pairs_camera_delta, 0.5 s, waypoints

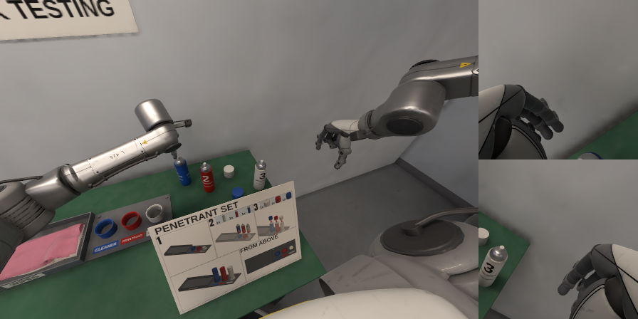R 270 -14 535, 0 71 70, -26 -68 69, 48, tips 11 7 134, 16 95 136, 7 47 80, -11 43 71. L -259 -45 696, 0 72 70, 37 65 -67, 71, tips 11 -7 134, 25 -95 136, 6 -95 135, -11 -96 131. Base. Head -22 44. Camera 685, 0 -72 -70

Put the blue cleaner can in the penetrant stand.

R: position x=+0 y=+0 z=+0 grip=-1 thumb thumb_x=+0 thumb_y=+1 thumb_z=+0 ring ring_x=+0 ring_y=+0 ring_z=+0 | L: position x=-5 y=+44 z=+60 thumb thumb_x=+0 thumb_y=+0 thumb_z=+0 index index_x=+0 index_y=+0 index_z=+0 middle middle_x=+0 middle_y=+1 middle_z=+0 ring ring_x=+0 ring_y=+0 ring_z=+0 | base forward=+0 left=+0 turn_left=+0.0
